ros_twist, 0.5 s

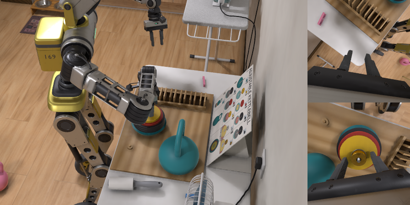R 331 -108 869, 0 0 -100, -27 96 0, 64. L 384 297 941, 9 -36 -93, -97 -23 0, 36. Base. Camera 307 -1465 2204, 2 72 -69, 100 -3 0

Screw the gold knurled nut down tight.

right_twist: {linear: {x: 0.001, y: 0.000, z: 0.001}, angular: {x: 0.00, y: 0.01, z: 0.52}}
right_gripper: {position: 0.028}
left_twist: {linear: {x: 0.000, y: 0.000, z: 0.000}, angular: {x: 0.00, y: 0.00, z: 0.00}}
left_gripper: {position: 0.036}
cmd_vel: {linear: {x: 0.000, y: 0.000}, angular: {z: 0.000}}
